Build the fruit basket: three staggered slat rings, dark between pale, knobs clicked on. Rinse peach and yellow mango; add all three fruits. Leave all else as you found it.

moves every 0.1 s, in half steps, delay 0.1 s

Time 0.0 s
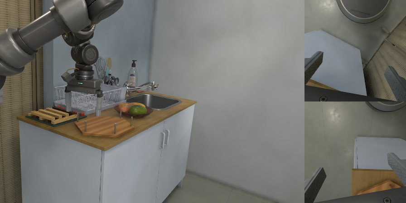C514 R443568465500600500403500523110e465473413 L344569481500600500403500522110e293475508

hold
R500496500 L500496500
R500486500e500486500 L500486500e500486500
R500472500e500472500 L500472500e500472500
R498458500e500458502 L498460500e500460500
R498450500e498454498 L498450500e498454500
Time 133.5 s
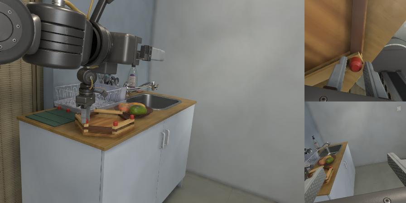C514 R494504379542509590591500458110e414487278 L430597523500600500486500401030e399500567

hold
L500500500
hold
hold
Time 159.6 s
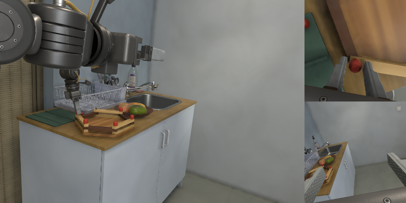C514 R494504379542509590591500458110e414487278 L412597554518598510549500413030e358499582

L500500502500500500470
hold
hold
hold
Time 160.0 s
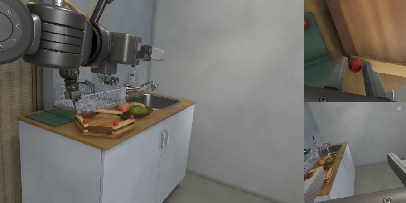C514 R494504379542509590591500458110e414487278 L412597554518598510549500413021e358499582

hold
L500498498
L500496498
hold
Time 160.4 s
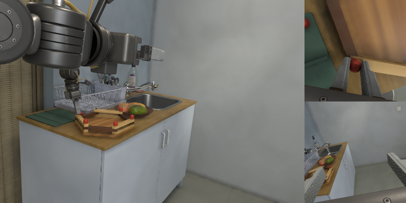C514 R494504379542509590591500458110e414487278 L412597554518598511549500413020e358499582

hold
hold
L500496500500500500513
L500496500
hold
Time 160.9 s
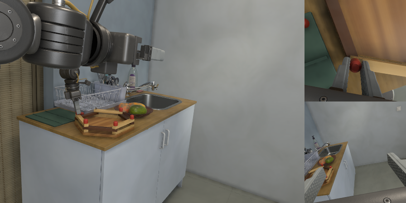C514 R494504379542509590591500458110e414487278 L412597554518598510549500413020e358499582

hold
hold
hold
L500494500
L500480500
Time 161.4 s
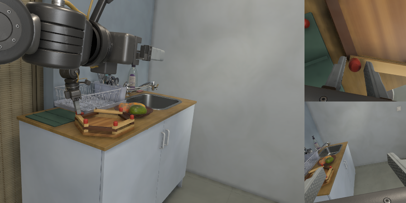C514 R494504379542509590591500458110e414487278 L412596554518598510549500413033e358499582

L497466512500496500500
L496458536500492500500
L492464574500484500500
L490480610500476500500
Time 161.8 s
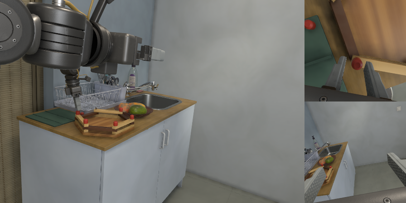C514 R494504378542509590591500458110e414487278 L412590558518598511552500414033e352495582

L485502625500474500500
L487518619500476500500
L489534596500480500500
L494548568502484500500
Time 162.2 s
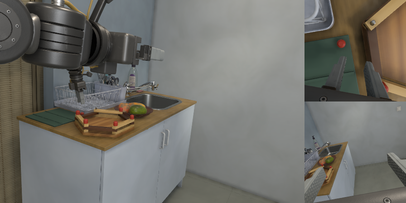C514 R494504379542509590591500458110e414487278 L409590579516598513564500423033e346493582

L496552540
L499544516
L498528504
L498512500500498498500
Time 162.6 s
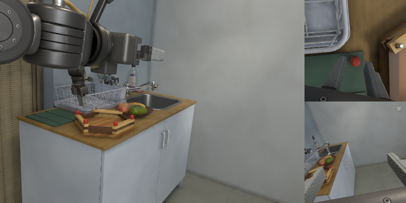C514 R494504379542509590591500458110e414487278 L408600588514598515569501428033e348496582

L500502500
L500500498500500500500
hold
hold
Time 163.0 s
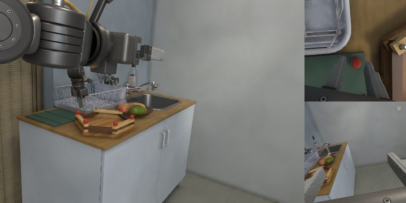C514 R494504379542509590591500458110e414487278 L408601588515598515570500428033e348496582

L500508496
L500518492
L498532492
L500538494
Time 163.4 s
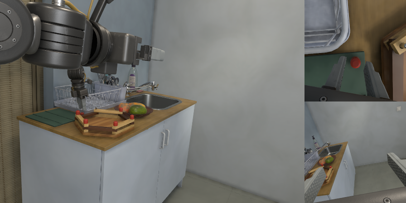C514 R494504379542509590591500458110e414487278 L408603587515598515570500428033e350497582

L500536498
L500526500
L500512500
hold
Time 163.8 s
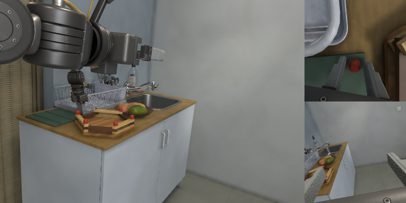C514 R494504379542509590591500458110e414487278 L408609587515598515570500428033e352499582

hold
hold
hold
L500500500500500500467
hold
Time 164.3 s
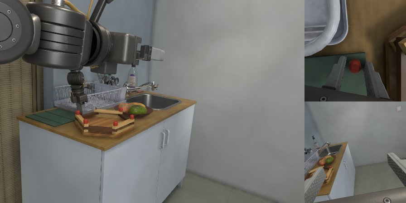C514 R494504379542509590591500458110e414487278 L408609587515598515570500428033e352499582

hold
hold
hold
hold
L500494500
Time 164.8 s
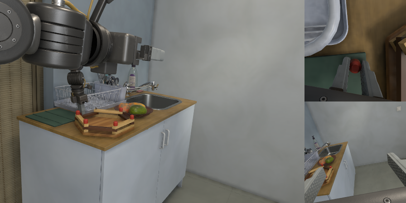C514 R494504379542509590591500458110e414487278 L408609587515598515570500428020e352499582

L500484500
L500464500
L498442500
L504426498
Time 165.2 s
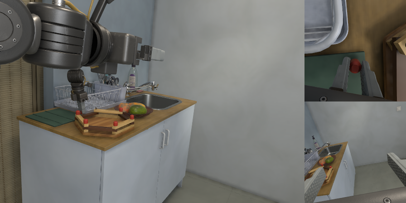C514 R494504379542509590591500458110e414487278 L408603587515598515570500428020e349497582

L512422499
L530432496
L550446495
L573466492
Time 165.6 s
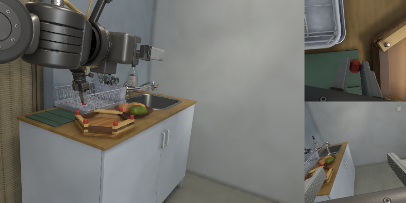C514 R494504379542508590591500458110e414487278 L412590586515598515570500428020e347494582

L587486493e580506496
L579506492e577508492
L552518495
L520526497
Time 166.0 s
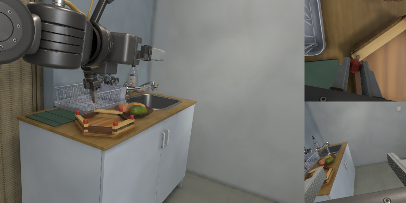C514 R494504379542509590591500458110e414487278 L428588585515598514570500428020e361495582

L504520500
L498514500
hold
hold
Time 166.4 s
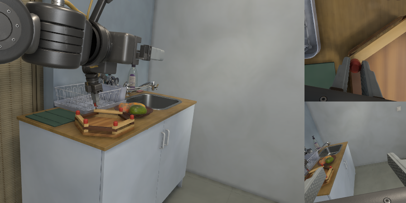C514 R494504379542509590591500458110e414487278 L429592585515598515570500428020e364497581

hold
hold
L500504500
L500510500
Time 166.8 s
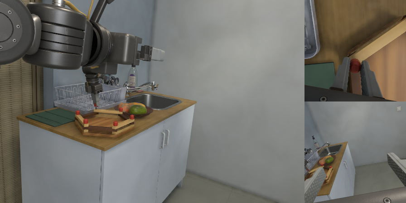C514 R494504379542509590591500458110e414487278 L429592585515598515570500428020e364497581

L500516500
L500516500
L500516500
L498514500
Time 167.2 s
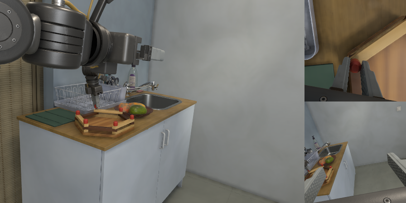C514 R494504379542509590591500458110e414487278 L429595585515598515570500428020e365499581

L498508500
hold
hold
L500500500500500500510
hold
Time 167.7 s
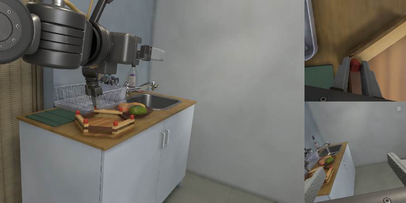C514 R494504379542509590591500458110e414487278 L429596585515598515570500428020e365499581

hold
hold
hold
L500500498
L500494498
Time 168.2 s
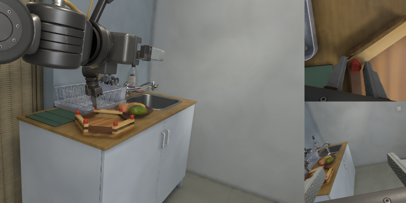C514 R494504379542509590591500458110e414487278 L429596585515598515570500428030e365499581

L500480500
L502474496494500506500
L511476489485500515500
L517488481481500521500
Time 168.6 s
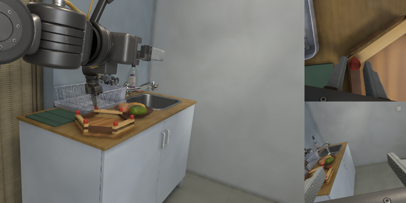C514 R494504379542509590591500458110e414487278 L429593584513598512570500428030e367498580

L519502481481500521500
L513516487485500517500
L504522492
L500520498
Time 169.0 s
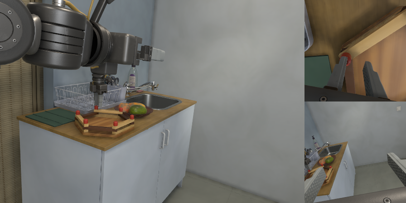C514 R494504378542509590591500458110e414487278 L432593581500600500570500428030e377500577

L498522500
L498516500498500500500
L498504500
L494494504502500494500
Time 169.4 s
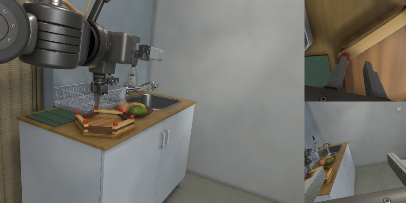C514 R494504378542508590591500458110e414487278 L432593581500600501570501428030e378500577

L487488515513500483500
L481490521521500475500
L479504517519500477500
L487518509513498485500
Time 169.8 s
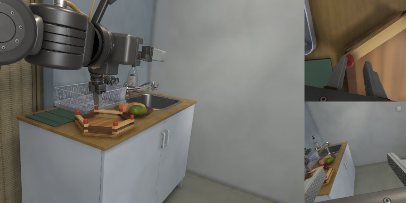C514 R494504379542509590591500458110e414487278 L430592584508599509569501428030e369498580

L498528506
L504524502502500498500
L502514500
hold
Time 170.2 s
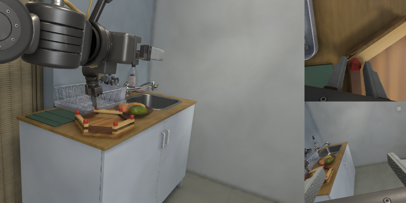C514 R494504379542509590591500458110e414487278 L429596585515598515570500429030e365499580

hold
hold
L500500500
L500500500500500500497
